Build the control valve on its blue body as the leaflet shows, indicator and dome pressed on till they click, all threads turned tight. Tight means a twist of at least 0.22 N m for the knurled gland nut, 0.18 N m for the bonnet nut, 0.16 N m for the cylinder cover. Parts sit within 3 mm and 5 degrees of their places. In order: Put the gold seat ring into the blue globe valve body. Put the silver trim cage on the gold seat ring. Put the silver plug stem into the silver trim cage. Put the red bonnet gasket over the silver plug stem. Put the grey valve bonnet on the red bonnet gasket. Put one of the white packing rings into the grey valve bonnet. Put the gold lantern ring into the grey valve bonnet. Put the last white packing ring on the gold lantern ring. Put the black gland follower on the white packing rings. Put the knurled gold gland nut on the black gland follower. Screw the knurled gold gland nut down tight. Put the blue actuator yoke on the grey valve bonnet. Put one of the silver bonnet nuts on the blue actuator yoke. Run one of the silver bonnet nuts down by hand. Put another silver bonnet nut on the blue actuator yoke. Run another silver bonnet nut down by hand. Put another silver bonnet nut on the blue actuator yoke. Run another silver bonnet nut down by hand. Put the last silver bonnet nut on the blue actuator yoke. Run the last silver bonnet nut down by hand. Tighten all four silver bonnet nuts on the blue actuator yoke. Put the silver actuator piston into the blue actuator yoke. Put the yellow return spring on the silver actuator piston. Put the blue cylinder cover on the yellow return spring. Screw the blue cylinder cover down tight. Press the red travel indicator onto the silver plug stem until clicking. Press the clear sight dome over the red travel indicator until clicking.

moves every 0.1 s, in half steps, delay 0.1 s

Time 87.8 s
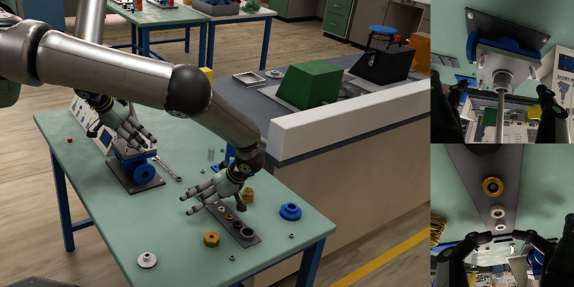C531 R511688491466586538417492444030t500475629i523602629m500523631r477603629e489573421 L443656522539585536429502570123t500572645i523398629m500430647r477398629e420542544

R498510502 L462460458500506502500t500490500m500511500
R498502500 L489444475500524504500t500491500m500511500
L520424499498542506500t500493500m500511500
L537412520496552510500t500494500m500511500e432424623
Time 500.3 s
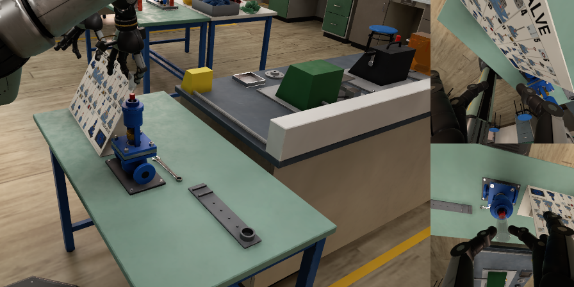C531 R446609526505599511424497565019t500482644i523578645m500518646r477578645e475516454 L398616586496597474598499481049t500534645i523397629m500467647r477397629e328530605

R496512496504500496500
R496516496506500496500
R498516496504500496500
R498516496502500498500
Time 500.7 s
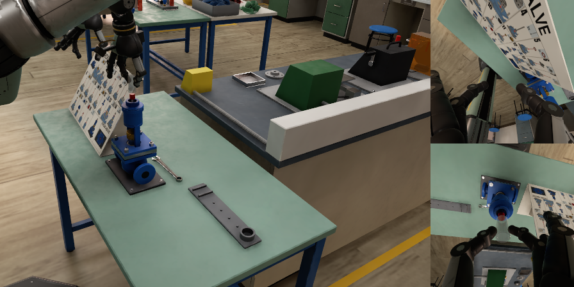C531 R445612526507599513424497565019t500482644i523578645m500518646r477578645e475517454 L398616586496597474598499481049t500534645i523397629m500467647r477397629e328530605

R498518496
R500520496
R500520496
R500518498
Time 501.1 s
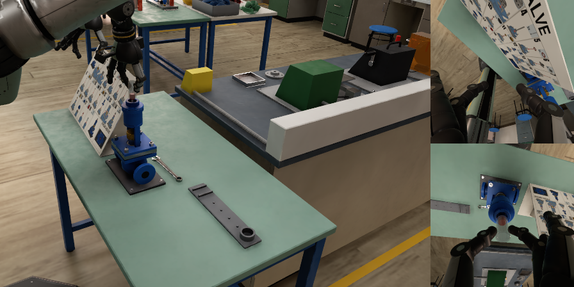C531 R445617525508599514424497565019t500482644i523578645m500518646r477578645e476520455 L398616586496597474598499481049t500534645i523397629m500467647r477397629e328530605

R498516498
R498514496
R500514496
hold
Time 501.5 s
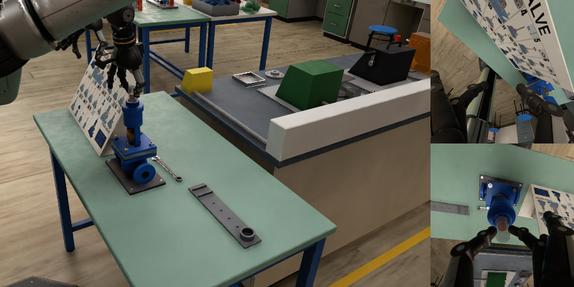C531 R445620526508599514424497565019t500482644i523578645m500518646r477578645e477522456 L398616586496597474598499481049t500534645i523397629m500467647r477397629e328530605

hold
hold
Rt500514495i500502499m500477490r500503498
Rt500522490i500503498m500466481
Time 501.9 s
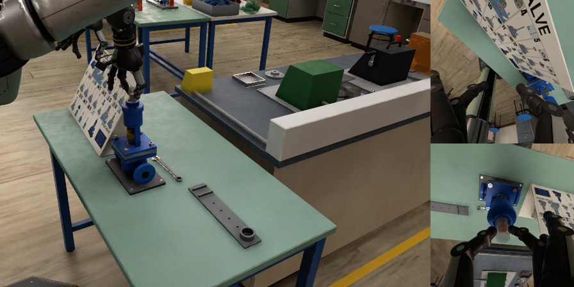C531 R445621526508599514424497565018t500482644i523578645m500518646r477578645e477523457 L398616586496597474598499481049t500534645i523397629m500467647r477397629e328530605

Rt500524488i500501499m500463478r500502499
Rt500525488i500499500r500499500
Rm500464479
Rr500498501
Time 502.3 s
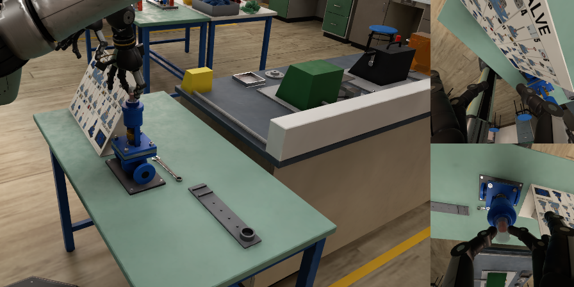C531 R446621526508599514424497565017t500482644i523579644m500517646r477578644e477523457 L398616586496597474598499481049t500534645i523397629m500467647r477397629e328530605

R498500496i500499501
R498504496
R500510498
R500512498
R500516496
